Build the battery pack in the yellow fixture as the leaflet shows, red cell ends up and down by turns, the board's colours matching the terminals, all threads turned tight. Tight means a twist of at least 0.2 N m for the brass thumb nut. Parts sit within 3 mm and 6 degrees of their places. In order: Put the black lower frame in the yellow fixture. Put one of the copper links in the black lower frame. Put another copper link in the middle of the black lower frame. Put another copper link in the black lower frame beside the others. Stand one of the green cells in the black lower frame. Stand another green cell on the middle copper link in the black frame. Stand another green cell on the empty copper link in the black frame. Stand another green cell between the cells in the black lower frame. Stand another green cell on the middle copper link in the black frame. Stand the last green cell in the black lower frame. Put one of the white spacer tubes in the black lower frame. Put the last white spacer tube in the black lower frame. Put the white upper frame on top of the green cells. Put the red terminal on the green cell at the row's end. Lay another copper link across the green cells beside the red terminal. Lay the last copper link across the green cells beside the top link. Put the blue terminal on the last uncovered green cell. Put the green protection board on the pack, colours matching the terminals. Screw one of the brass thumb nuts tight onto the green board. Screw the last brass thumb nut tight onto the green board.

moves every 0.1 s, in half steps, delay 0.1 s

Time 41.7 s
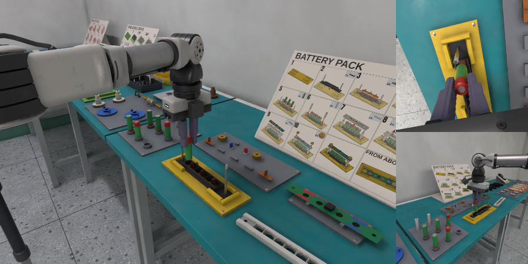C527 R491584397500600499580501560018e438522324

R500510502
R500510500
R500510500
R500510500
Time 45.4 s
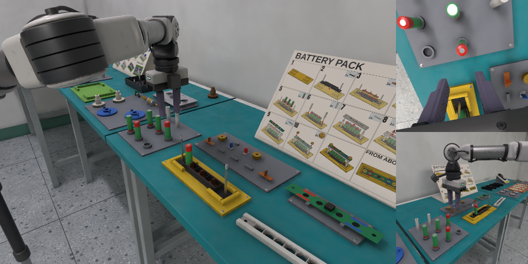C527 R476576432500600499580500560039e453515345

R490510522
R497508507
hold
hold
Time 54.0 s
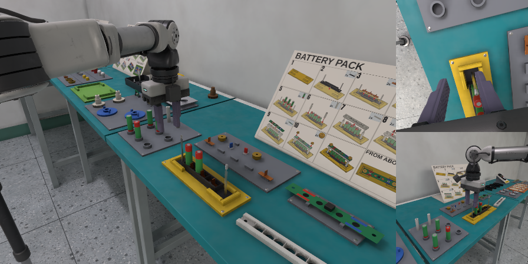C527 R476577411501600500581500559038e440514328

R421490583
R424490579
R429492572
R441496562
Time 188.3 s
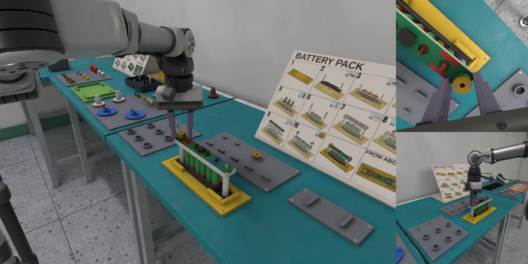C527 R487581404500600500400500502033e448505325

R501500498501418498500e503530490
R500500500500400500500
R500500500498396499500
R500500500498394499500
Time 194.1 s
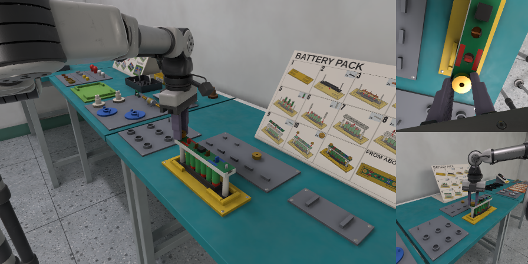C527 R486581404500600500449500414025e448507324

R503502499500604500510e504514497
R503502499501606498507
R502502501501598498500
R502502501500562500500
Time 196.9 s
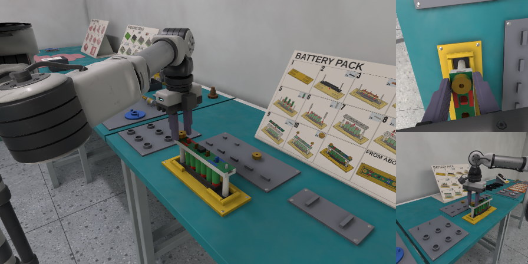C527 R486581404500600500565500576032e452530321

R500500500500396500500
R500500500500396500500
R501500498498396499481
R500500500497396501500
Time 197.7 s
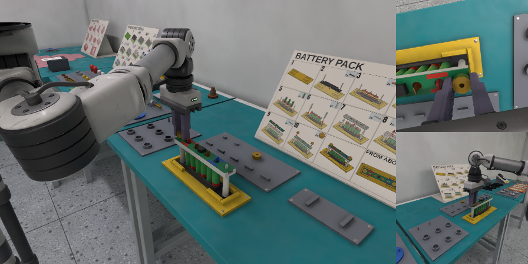C527 R486581404500600500434500575024e453536321

hold
hold
hold
R500500500500544500500
R500500500500588500500
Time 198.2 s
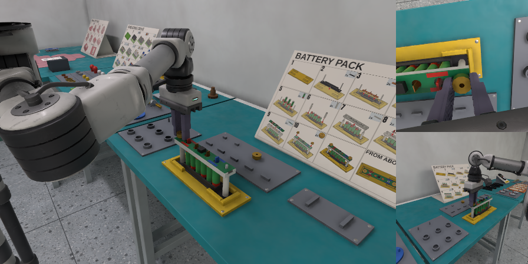C527 R486581404500600500432500574023e453536321

R500500500500602500500
R500500500500604500500
R499500502501604498500e498490499
R499500502501604498500
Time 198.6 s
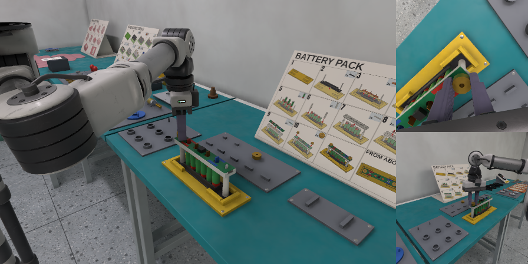C527 R487581404500600500497500600023e452533321

R502500501500604500500
R502500501501604498500
R500500500501604498500
R502500501501604498500e498492499
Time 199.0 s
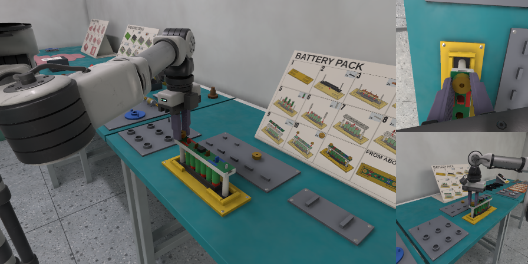C527 R486581404500600499568501573023e452530321

R501500503501604498500
R501500503501604498500
R501500503502604496500
R502500501502604496500
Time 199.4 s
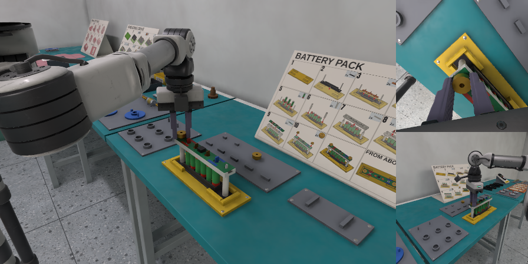C527 R486581404499600499600501504023e452527321

R502500501501604498500
R502500501501604498500
R502500501501606498500
R502500501501602498500e497486501
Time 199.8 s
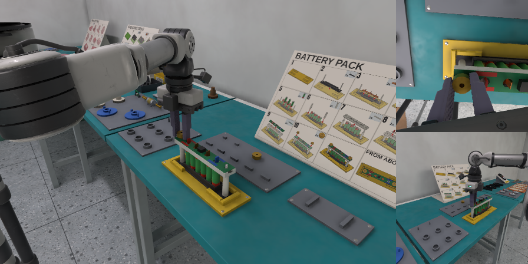C527 R486581404499600500574500433023e451523321

R500500500500486500500
hold
hold
hold
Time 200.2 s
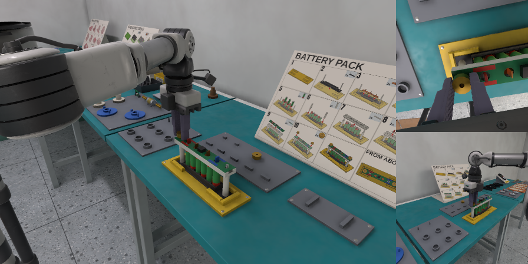C527 R486581404499600500564500423023e451522321

hold
R502500501500510500500
R502500501501522498500
R502500501501528498500
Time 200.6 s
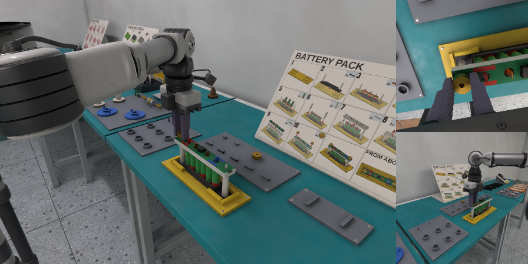C527 R486581404500600500560500420023e451522321

R502500501500530500500
R502500501500524500500
R502500501500516500500
R500500500500514500500
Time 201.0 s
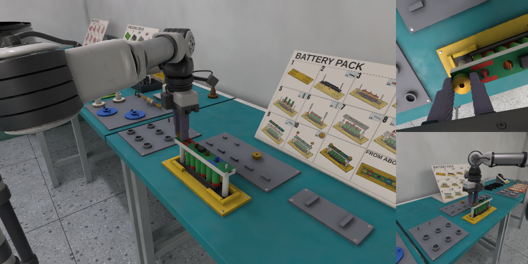C527 R486581404500600500547500412023e450521321

R500500500500514500500
R500500500500512500500
R500500500500512500500
R500500500500514500500
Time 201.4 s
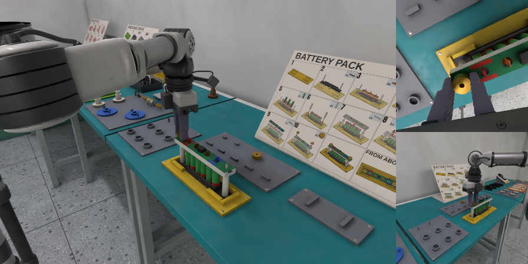C527 R486581404500600500541500409023e450520321

R500500500500514500500
R500500500500512500500
R500500500500512500500
R500500500500514500500
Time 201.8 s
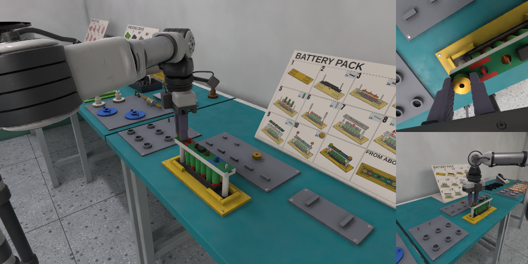C527 R486581404500600500535500406024e450520321

R500500500500514500500
R500500500500514500500
R500500500500514500500
R500500500500514500500
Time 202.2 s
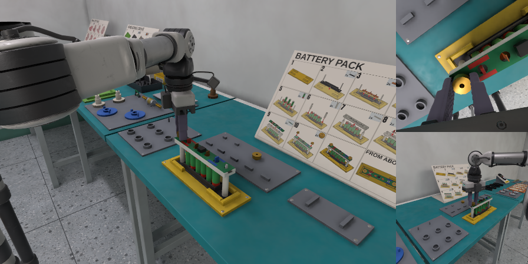C527 R486581404500600500528500404024e450519322

R500500500500498500500
hold
hold
hold
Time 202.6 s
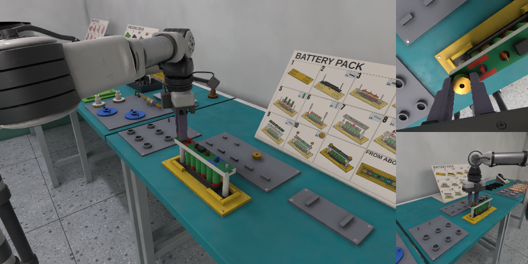C527 R486581404500600500527500404024e450519321

hold
R500500500500500500512
hold
hold
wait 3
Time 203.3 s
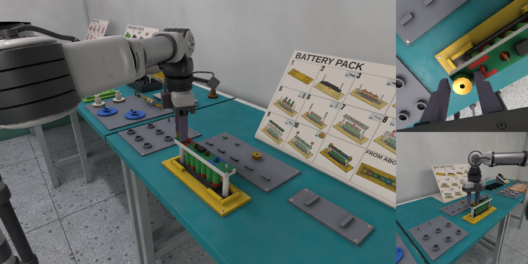C527 R486581404500600500527500404036e450519321

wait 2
R502480501
R508462502500496500507
R539468502500480500500
R570488505500462500500
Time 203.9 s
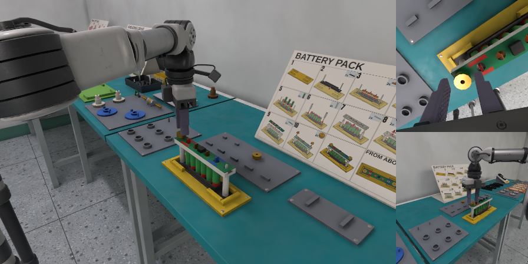C527 R488576404500600500530500405036e450517322

R582508507500446500500
R578518507500436500500
R571520506500432500500
R570518505501432498500
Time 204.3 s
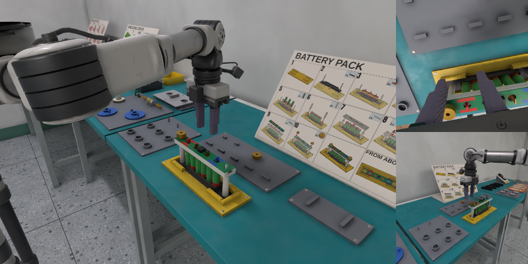C527 R505578406499600500566500425043e458521327

R568518504499434497500
R565518505498434499500
R567518505500432500500
R570520505501434498500
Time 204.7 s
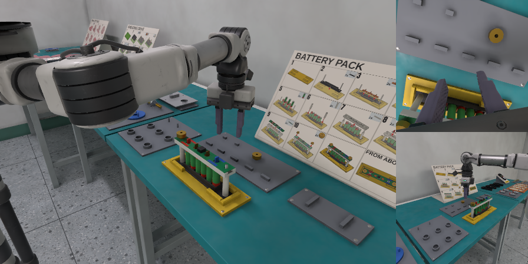C527 R520582407499600500594500467043e464525334

R570520505501440498500
R564518506501448498500
R555518506501462498500
R544520502498474499500
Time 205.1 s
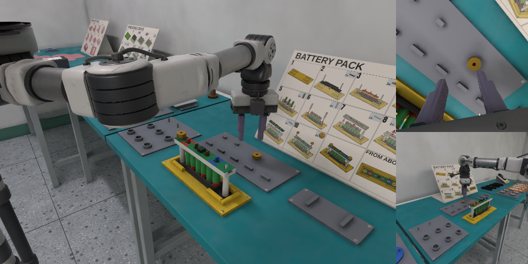C527 R534586408500600500600500508043e471529342

R524516501
R506510501501496498500
R500504500
hold
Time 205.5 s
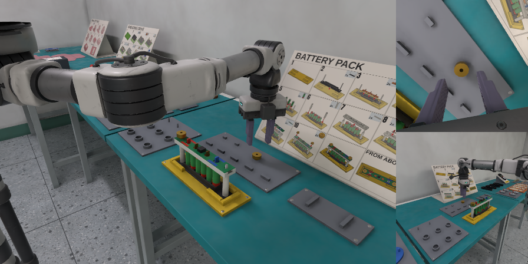C527 R538590408500600500599500517043e473531345

hold
R500518500500506500500
R498536499500510500500
R498546499
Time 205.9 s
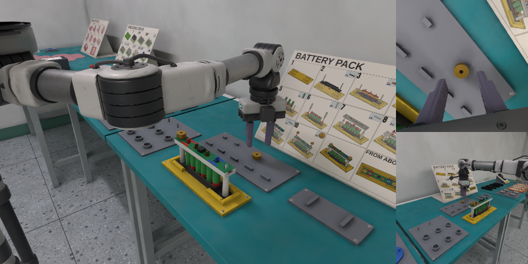C527 R538592408500600500599500514043e473532345

R500544500
R500530500
R500514500
R500504500
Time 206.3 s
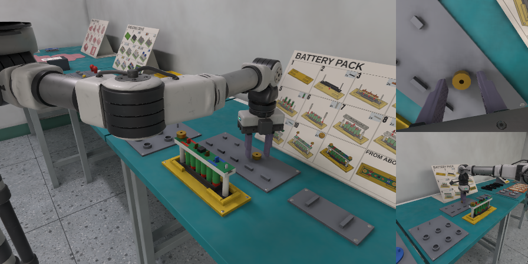C527 R538600408500600500599500513043e473536345

hold
R500500500500500500476
hold
hold
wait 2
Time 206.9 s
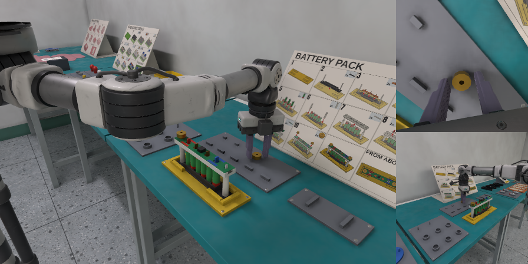C527 R538600408500600500599500513028e473536345

hold
hold
R500500500500500500493
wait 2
R498482499
R496462495500498500500
R488446480500486500500
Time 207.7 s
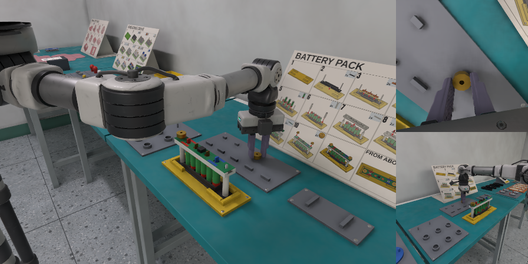C527 R538599408500600500599500513024e473535345

R478442464500470500500
R473454457500454500500
R472470454499442502500
R473478457499436502500
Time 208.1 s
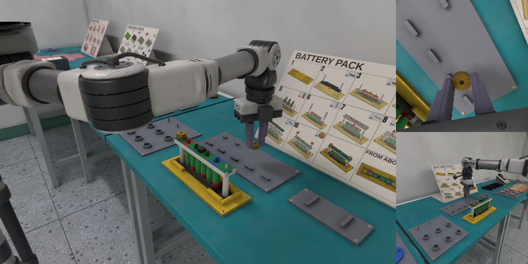C527 R534588401501600500594499533024e468530338

R475482458500434500500e471500465
R476482460498436499500e472502467
R476484463498436499500
R478484464499436502500
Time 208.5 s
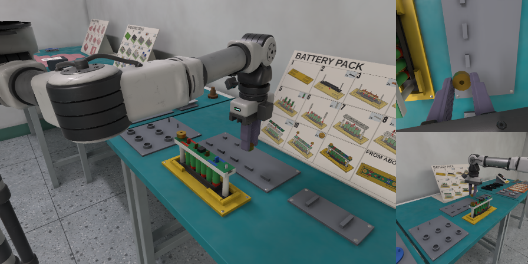C527 R528583392501600500568499573024e462529330

R478484464499436502500
R478484464500436500500
R476484463500436500500
R476482460500436500500
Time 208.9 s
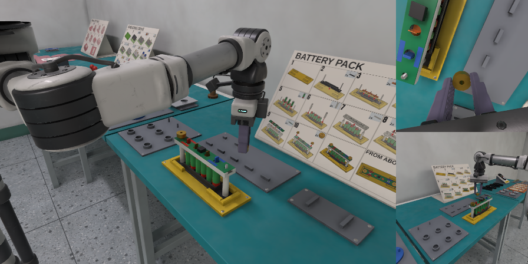C527 R524580384500600500526500597024e456528324

R476482458500436500500
R476482460499442502500
R475482462497452501500
R479488467498464499500
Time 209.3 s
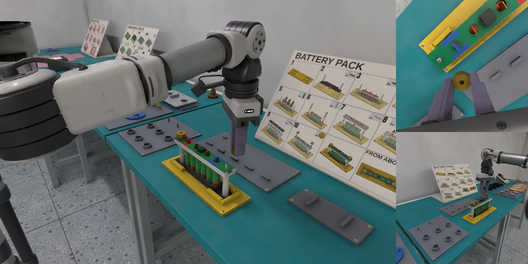C527 R518576375500600501480499598024e448528319

R483496471500476500500
R490504484500488500500
R497506496500496500500
hold
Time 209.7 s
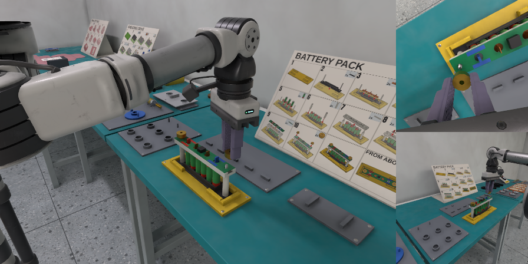C527 R515575370501600500461500592024e443528315

hold
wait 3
R498502499
R496504498499500502500
R495504497
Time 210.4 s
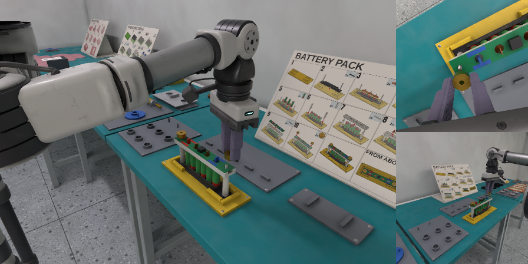C527 R514575370500600500461500592024e443528315

R493504496
R493504496
R493506496
R495508497
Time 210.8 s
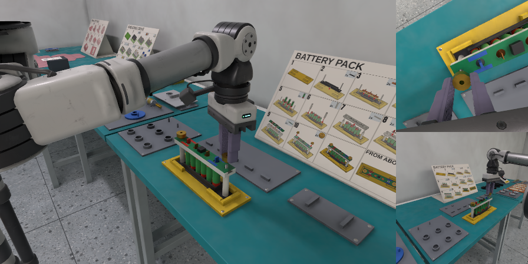C527 R513576369500600500460500592024e442529314

R498510499
R500510500
R500510500
R500508500
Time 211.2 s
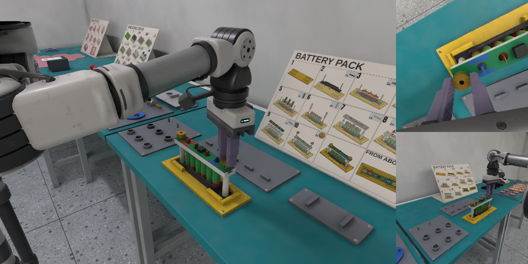C527 R512579369500600500461500592024e441530314

hold
hold
R500504500500544500490
R500504500500590500500
